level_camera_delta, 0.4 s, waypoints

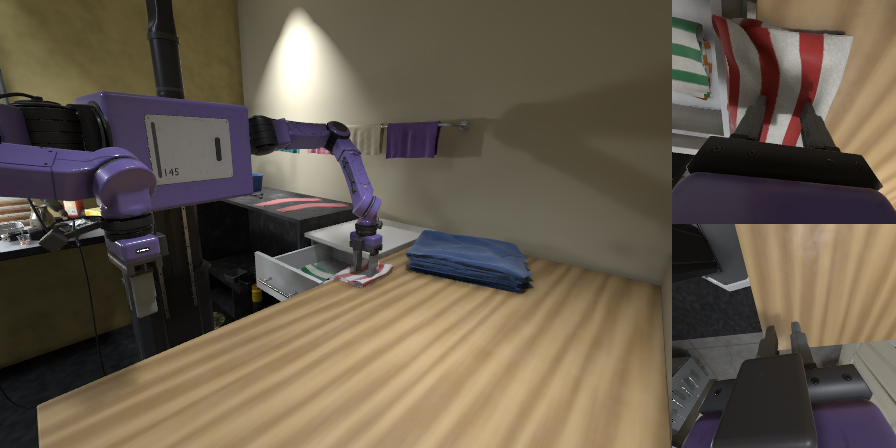R -321 263 456, 1 100 0, 76 0 -65, 22. L 95 394 903, 0 100 1, 72 0 -69, 50. Base. Camera 1230, 0 26 97, 100 -1 0

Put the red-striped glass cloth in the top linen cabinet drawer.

R503500502500500500500 L501502470500507500501 B502500531
